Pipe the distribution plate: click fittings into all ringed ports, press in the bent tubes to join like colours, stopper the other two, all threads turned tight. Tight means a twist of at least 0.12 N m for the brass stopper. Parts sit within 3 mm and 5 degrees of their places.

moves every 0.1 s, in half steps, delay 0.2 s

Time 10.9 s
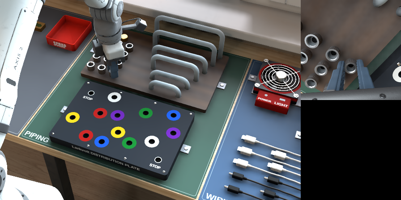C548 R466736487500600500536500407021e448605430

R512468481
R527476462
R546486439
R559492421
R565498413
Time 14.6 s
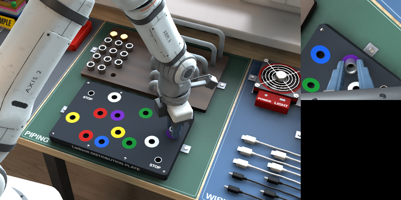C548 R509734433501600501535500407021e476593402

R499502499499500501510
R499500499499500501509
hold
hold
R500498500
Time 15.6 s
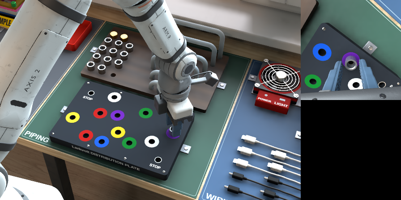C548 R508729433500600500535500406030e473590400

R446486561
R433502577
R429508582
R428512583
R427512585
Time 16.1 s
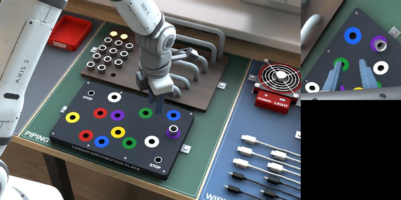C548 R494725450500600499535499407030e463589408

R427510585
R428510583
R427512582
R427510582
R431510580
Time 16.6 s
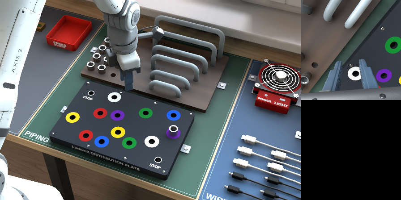C548 R474729472500600499535499406030e452595421

R436508572
R452506554
R470504535
R486502517
hold
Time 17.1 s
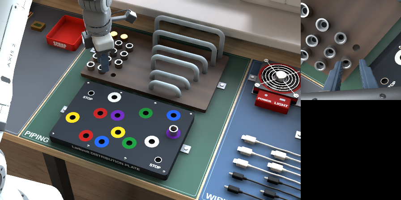C548 R459731489500600499536499407030e443602430

hold
hold
hold
R499510499
R500520497
R501524499
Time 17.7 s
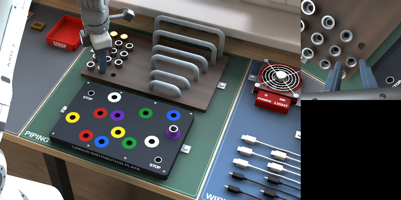C548 R458732490500600500535500407030e443602430

R500518500
R500512500
R500508500
hold
hold
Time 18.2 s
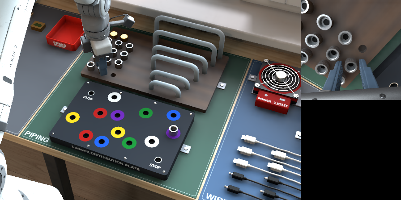C548 R458736490500600500535500407030e444605432

R499498499500500500470
hold
hold
hold
hold
hold
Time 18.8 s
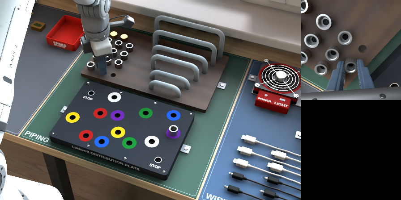C548 R458736489500600500535500407021e443605432

R500496500
R500482500
R503468497
R509468484
R520476467
R533486441
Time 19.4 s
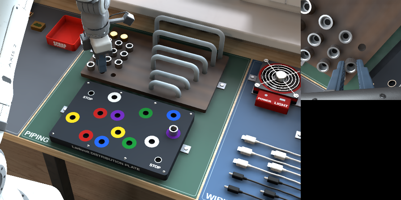C548 R459732489500600500536500407021e443601429

R545494422
R549500412
R550500410
R550498410
R550498410
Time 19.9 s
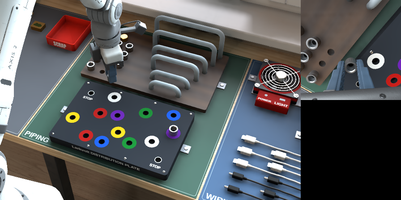C548 R469729470500600500536500407021e451593420

R550500410
R552500412
R553500410
R550498410
R547498418
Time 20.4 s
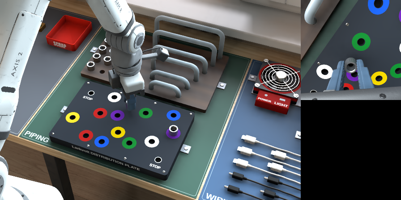C548 R483729446500600500535500407021e461588408

R543500425
R532500445
R520500464
R509500484
hold
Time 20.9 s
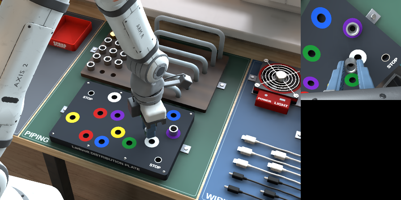C548 R494729427500600500535500406021e468586398

hold
hold
R500504500
R500510500
R500512500
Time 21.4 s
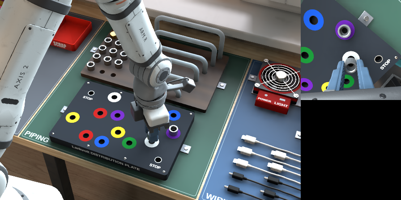C548 R495729426500600500535500407021e468586398

R500510500
R500508500
R500508500
hold
hold
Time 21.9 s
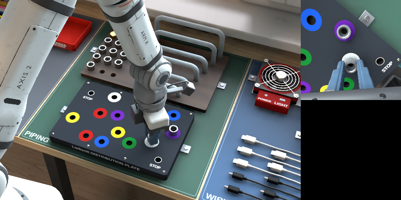C548 R495732426500600500535500407021e470588400

hold
R500508500
R500518500
R500522500
R500528500
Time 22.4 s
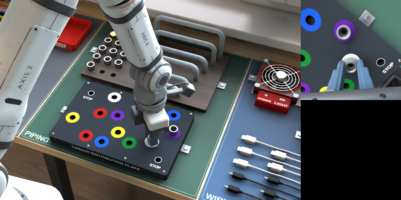C548 R495733426500600500535500406021e470589400

R500530500500500500500
R500526500
R500518500
R500510500
R500506500
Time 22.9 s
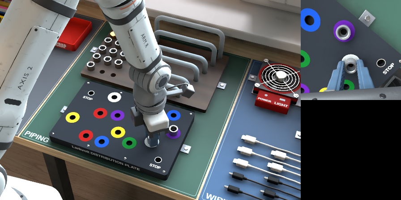C548 R495734426500600500535500406021e470589400

R500504500500500500510
R500504500500500500509
hold
hold
R500496500
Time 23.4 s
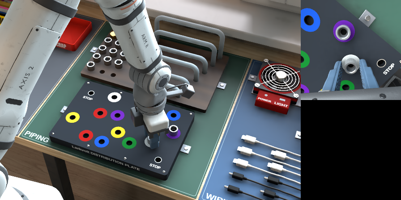C548 R495734426500600500535500406030e471589401

R500488500
R500476500
R496460504
R492452512
R477458533
